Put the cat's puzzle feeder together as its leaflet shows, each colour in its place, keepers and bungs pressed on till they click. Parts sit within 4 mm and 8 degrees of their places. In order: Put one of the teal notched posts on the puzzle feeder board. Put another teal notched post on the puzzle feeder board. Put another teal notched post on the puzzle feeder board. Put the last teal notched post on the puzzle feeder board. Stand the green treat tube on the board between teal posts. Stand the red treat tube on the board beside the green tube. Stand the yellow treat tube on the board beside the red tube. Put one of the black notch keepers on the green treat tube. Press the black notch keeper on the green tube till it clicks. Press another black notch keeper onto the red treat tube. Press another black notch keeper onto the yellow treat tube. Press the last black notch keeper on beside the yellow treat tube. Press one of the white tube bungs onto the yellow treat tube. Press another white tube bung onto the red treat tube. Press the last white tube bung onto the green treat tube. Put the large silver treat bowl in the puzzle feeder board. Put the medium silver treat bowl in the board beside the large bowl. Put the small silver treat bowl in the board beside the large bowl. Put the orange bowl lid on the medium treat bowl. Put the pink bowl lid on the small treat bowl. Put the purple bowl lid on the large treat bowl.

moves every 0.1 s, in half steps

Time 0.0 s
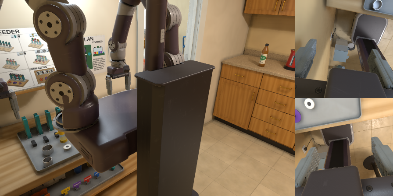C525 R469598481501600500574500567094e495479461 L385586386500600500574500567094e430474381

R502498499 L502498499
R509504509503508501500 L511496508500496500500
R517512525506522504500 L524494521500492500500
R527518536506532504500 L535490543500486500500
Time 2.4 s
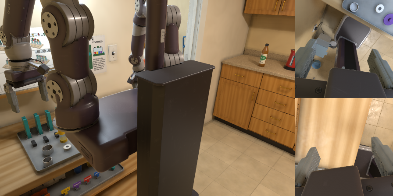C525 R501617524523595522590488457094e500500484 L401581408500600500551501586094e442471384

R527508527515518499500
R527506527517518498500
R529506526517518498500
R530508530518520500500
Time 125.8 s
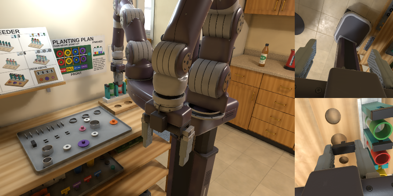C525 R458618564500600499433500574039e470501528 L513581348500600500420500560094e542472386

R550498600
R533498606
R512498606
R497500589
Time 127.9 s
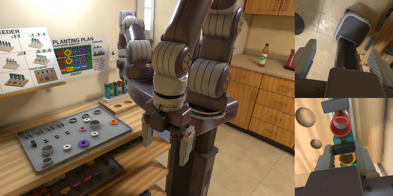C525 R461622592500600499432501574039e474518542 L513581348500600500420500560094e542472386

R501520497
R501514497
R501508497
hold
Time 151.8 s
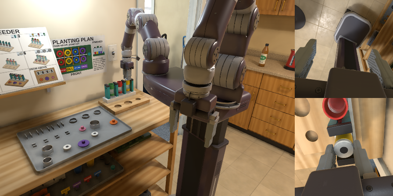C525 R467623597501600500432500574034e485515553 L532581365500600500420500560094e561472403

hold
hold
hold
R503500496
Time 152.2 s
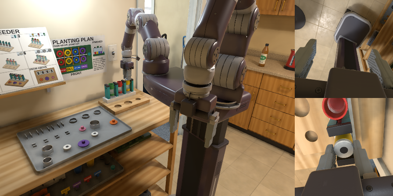C525 R467623597501600501432500574034e485515553 L532581365500600500420500560094e561472403

R503498496500500500515
hold
hold
hold
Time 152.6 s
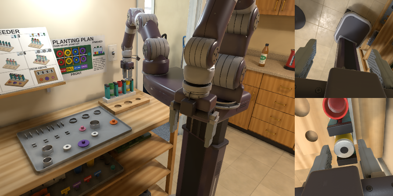C525 R468623597501600500432500574049e485515553 L532581365500600500420500560094e561472403

R500494496
R498480487
R494466474
R484472441
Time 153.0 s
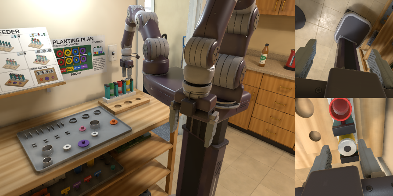C525 R467620595501600501433500574049e485511551 L532581365500600500420500560094e561472403

R477488409
R473496393
R470498390498500501503
R470500390
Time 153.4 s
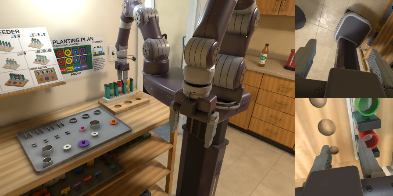C525 R461618572500600501433500574052e481503542 L532581365500600500420500560094e561472403

R471500389
R471498389
R471498389
R471498389
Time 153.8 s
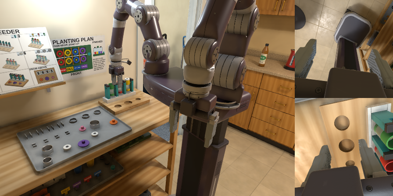C525 R455619549501600501432500574052e474498530 L532581365500600500420500560094e561472403

R471500389
R471500389
R471500389
R471500389e462492436 Le500502500
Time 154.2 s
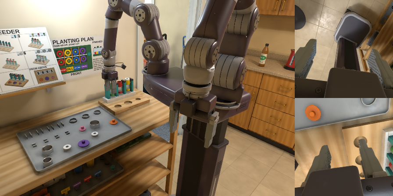C525 R449619526501600501433499574052e468495517 L532581365500600500420500560094e561472403

R473504388
R472516391
R473528393
R474544399
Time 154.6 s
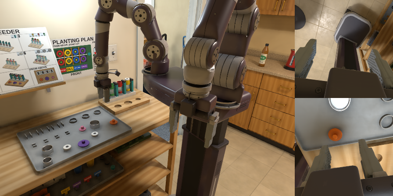C525 R443623504501600502433500574052e460497502 L532581365500600500420500560094e561472403

R475556405
R479568412
R480574416
R482576419
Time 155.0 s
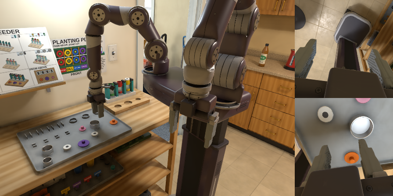C525 R438637487501600501432500574052e451509488 L532581365500600500420500560094e561472403

R484576423
R488564436
R493544454
R496524475
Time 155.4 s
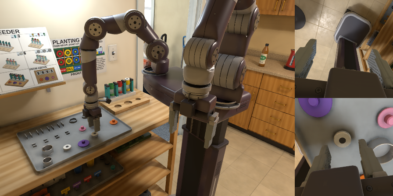C525 R435649475501600501432500574052e447523477 L532581365500600500420500560094e561472403

R500508491497500504500
hold
hold
R500498500500500500500
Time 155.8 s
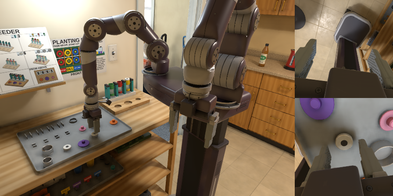C525 R435650474500600500433500574052e447524476 L532581365500600500420500560094e561472403

hold
R503506501
R504520503
R504530504
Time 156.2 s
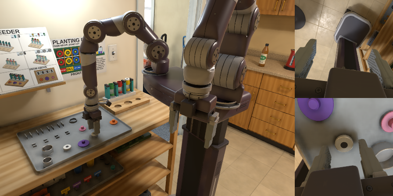C525 R435653474500600500433500574052e446526476 L532581365500600500420500560094e561472403

R504528503e485528501 Le500502500
R505522502
R503512501500500500500
hold
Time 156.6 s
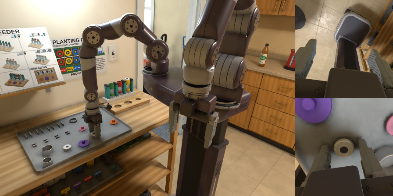C525 R436657475501600500432500574052e445530476 L532581365500600500420500560094e561472403

hold
R502498499500500500460
R502498499500500500460
R500498500498500501460
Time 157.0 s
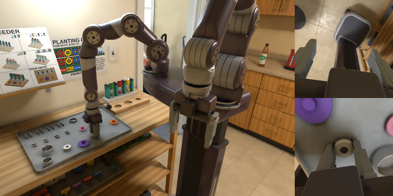C525 R436657474501600500432500574034e445530476 L532581365500600500420500560094e561472403

R501498502
R504496503500500500500
R504478507
R503456514
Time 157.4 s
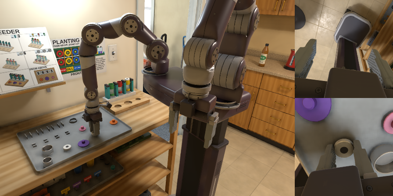C525 R436654475500600500432500574034e444529477 L532581365500600500420500560094e561472403

R508434534
R512418555
R512410565
R512408570
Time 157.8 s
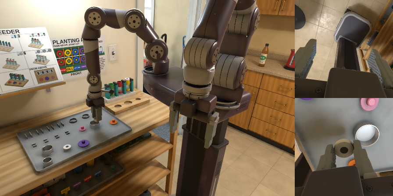C525 R438639485500600500432500574034e447513485 L532581365500600500420500560094e561472403

R512408572e543416559
R513412576e560424557
R514422582
R520436595
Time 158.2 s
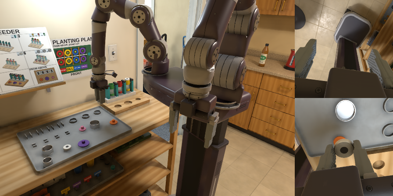C525 R440620503500600499432500574034e457497498 L532581365500600500420500560094e561473403

R520458606
R520476613
R520488615
R521496615
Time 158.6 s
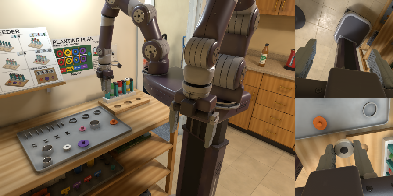C525 R444615526500600498432501574034e465493513 L532581365500600500420500560094e561473403

R522498616
R522498616
R523498614
R523498614
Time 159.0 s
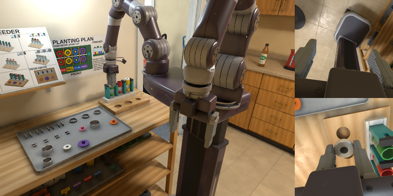C525 R449615550500600498432501574034e471495527 L532581365500600500420500560094e561473403

R522500616
R521500615
R521498615
R520498608
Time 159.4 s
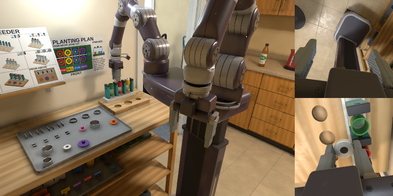C525 R453615574500600499433501574034e476501539 L532581365500600500420500560094e561473403

R519498591
R512498565504500500500
R508498534
R504498512
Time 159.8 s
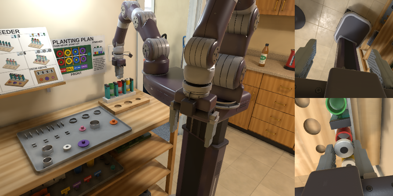C525 R455615586500600500433500574034e478506546 L532581365500600500420500560094e561473403

hold
hold
R499514498
R499528498498500501500
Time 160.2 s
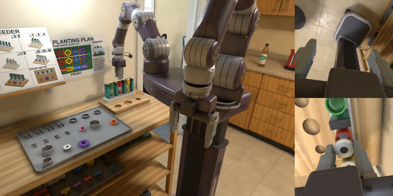C525 R455617586500600500433500574034e478507546 L532581365500600500420500560094e561473403

R501532497
R501526497
R501520497
R501514497
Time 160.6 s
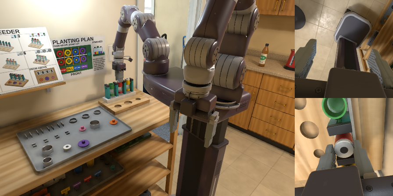C525 R455623586500600499433501574034e477511548 L532581365500600500420500560094e561473403

R501508497
hold
hold
hold
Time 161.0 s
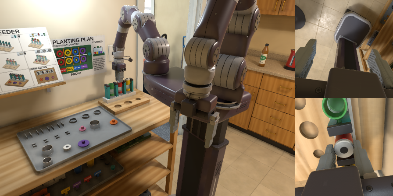C525 R455623586500600500433500574034e477512548 L532581365500600500420500560094e561473403

hold
hold
hold
R501502497
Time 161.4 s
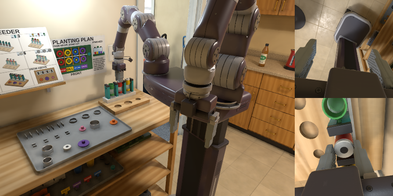C525 R455623586500600500433500574034e477512548 L532581365500600500420500560094e561473403

R501498497499500498514
hold
hold
hold
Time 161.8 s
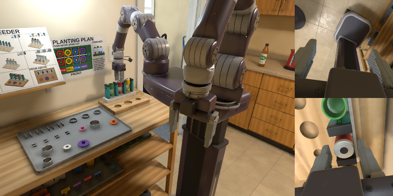C525 R455623586501600499433501574048e477512548 L532581365500600500420500560094e561473403

R500492496
R497478486
R492466470
R480474438
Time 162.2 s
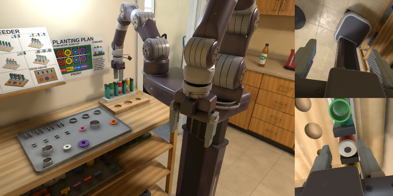C525 R453619582501600500433501574048e477508546 L532581365500600500420500560094e561473403

R471488407
R466496392
R464498388498500501503
R465500385
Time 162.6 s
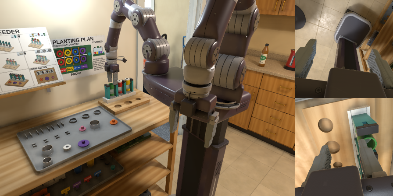C525 R446618560500600500433500574051e471502535 L532581365500600500420500560094e561473403

R465500385
R465498385
R465498385
R465498385
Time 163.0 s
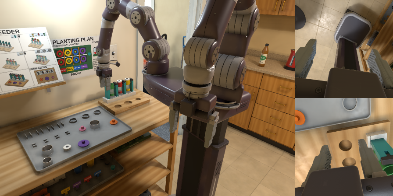C525 R439618536501600500433500574051e464498522 L532581365500600500420500560094e561473404

R465498385
R466500387
R464500388
R463498386
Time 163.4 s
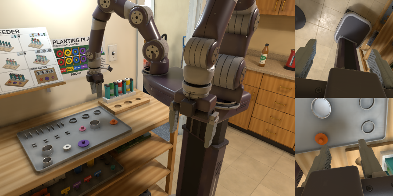C525 R431618512501600500433500574051e458497506 L532581365500600500420500560094e561473404

R466498387
R466500387
R463506386
R464516388
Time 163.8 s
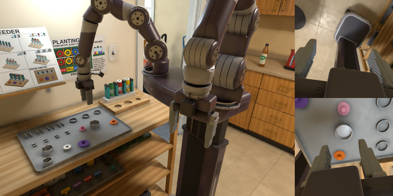C525 R424619489501600501433500574051e454498491 L532581365500600500420500560094e561473404

R466530392
R469546397
R470558403
R472566409
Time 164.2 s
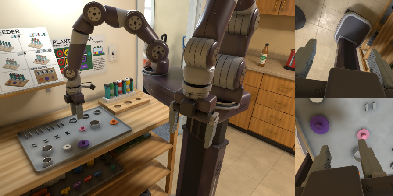C525 R417629468501600501433500574051e447508476 L532581365500600500420500560094e561473404

R474572412
R475574414
R474572417
R479558430
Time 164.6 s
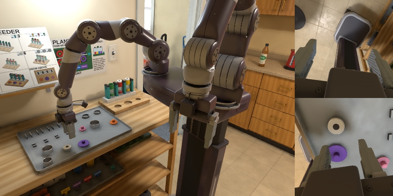C525 R411645451501600501432500574051e443524464 L532581365500600500420500560094e561473404

R486544449
R493522472
R498508492
R500500500
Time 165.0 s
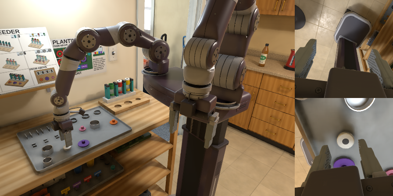C525 R410649446500600500433500574051e442532459 L532581365500600500420500560094e561473404

hold
hold
hold
hold
R502498504
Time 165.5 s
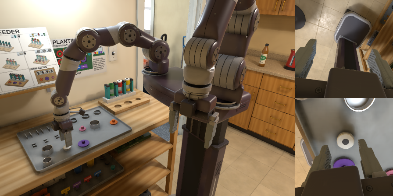C525 R410649446500600500433500574051e442532459 L532581365500600500420500560094e561473404

hold
hold
R503498501
hold
R501508502
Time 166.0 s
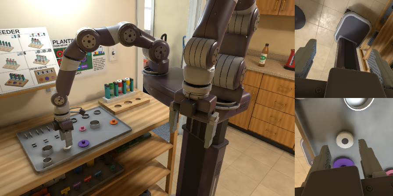C525 R410649446500600500433500574051e442532460 L532581365500600500420500560094e561473404

R499522503
R499532503
R498532501
R501524502
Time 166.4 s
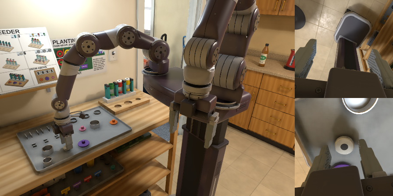C525 R409655446501600500433500574051e441537459 L532581365500600500420500560094e561473404

R503512501
R503504501
hold
hold
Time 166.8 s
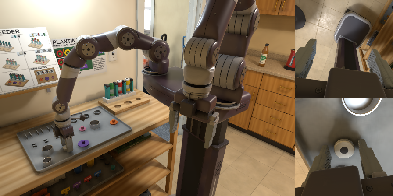C525 R410657446500600500433500574051e441539459 L532581365500600500420500560094e561473404

R500496500501500502460
R500498500501500502460
R503498501500500500460
R503498501500500500490
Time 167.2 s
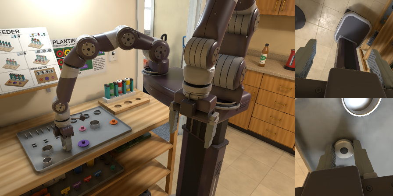C525 R409657446500600500432499574034e441539459 L532581365500600500420500560094e561473404

R503496501500500500490
R503478505500500500490
R505458515
R512438537
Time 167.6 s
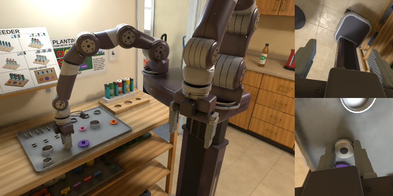C525 R410653447499600500432500574034e441535460 L532581365500600500420500560094e561473404

R517426556
R520418566
R520416572
R520416572
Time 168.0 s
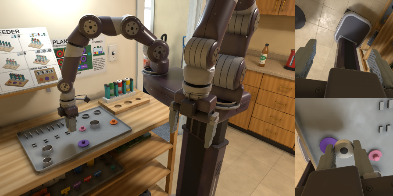C525 R413639458499600500432500574034e444517469 L532581365500600500420500560094e561473404

R520418572
R523422578
R525432586
R525446595
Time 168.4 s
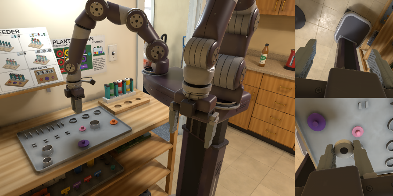C525 R417621477499600499432500574034e451502481 L532581365500600500420500560094e561473403

R529460602
R530478606
R529490608
R530496610
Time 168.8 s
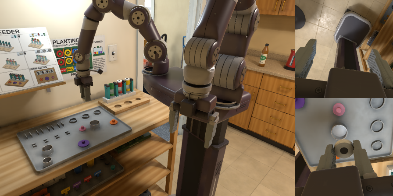C525 R422616495500600499432500574034e455497495 L532581365500600500420500560094e561473403

R529498608
R530498610
R530498610
R530498610
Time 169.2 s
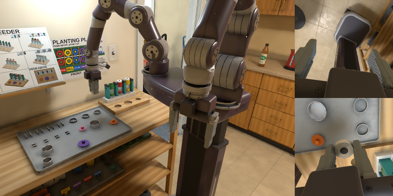C525 R429615521500600499432501574034e459497510 L532581365500600500420500560094e561473403

R529500608
R531500607
R531498607
R529498608
